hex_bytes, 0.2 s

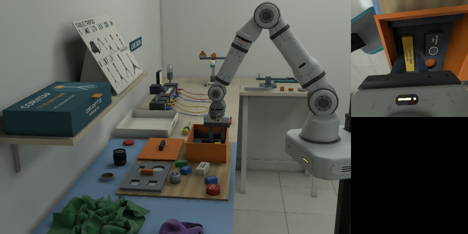R 166 671 1796, 0 100 0, -99 0 15, 36. Base. Camera 743, -1 29 96, 100 2 0

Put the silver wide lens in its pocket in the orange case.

9548A56C87FE8008B8AC8800800800
